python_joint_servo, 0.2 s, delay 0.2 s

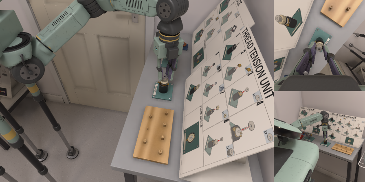R joints -40 117 85 85 64 97 -151, 758 -59 89, 0 0 -100, -97 -24 0, 24. Torso joints 593. Camera 642 -589 529, 1 71 -70, 100 -4 -2
arm.servo_j([-0.702, 2.043, 1.491, 1.479, 1.109, 1.684, -2.636])
arm.gripper.move(0.024)
torso.move(0.593)

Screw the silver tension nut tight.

arm.servo_j([-0.700, 2.025, 1.473, 1.478, 1.127, 1.700, -2.816])
